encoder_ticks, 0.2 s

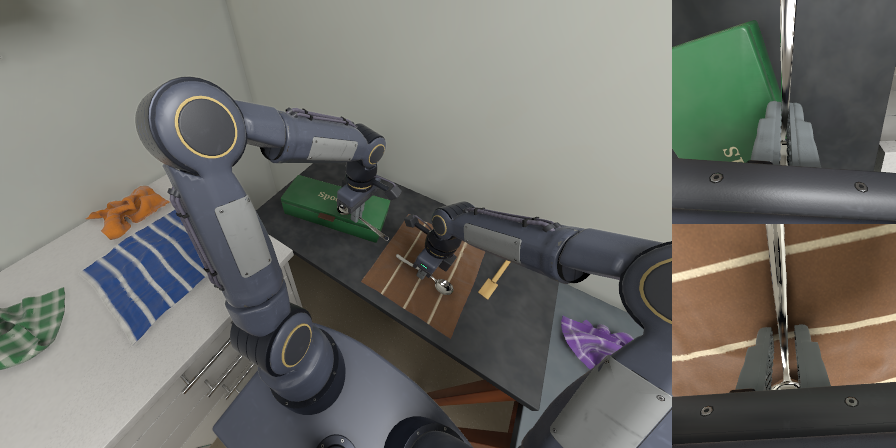R joints -27 47 9 96 -29 53 -28, 427 29 18, 0 0 -100, 99 -13 0, 17. L joints 7 14 11 106 -26 63 -82, 415 250 113, 0 0 -100, -99 13 0, 5. Torso joints 522. Base. Camera 34 45 629, 50 36 -79, 58 -81 0
1740,2582,2147,3136,1717,2655,1730,17,2129,2212,2169,3254,1756,2769,1114,5,522,0,0,2048

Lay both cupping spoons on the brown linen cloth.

1739,2575,2150,3134,1720,2663,1728,17,2129,2212,2169,3254,1756,2769,1114,0,522,0,0,2048
